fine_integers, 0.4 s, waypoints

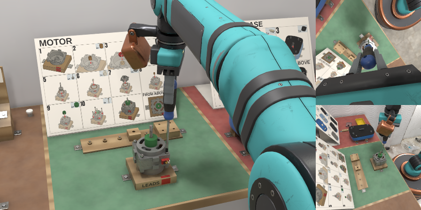R 478 -124 253, 0 0 -100, -79 62 0, 33. Camera -180 280 655, 76 -43 -49, -48 -88 2
47848,-12423,25303,-13706,28254,-61,3297

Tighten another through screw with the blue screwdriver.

47723,-12085,25101,2118,31358,20,74
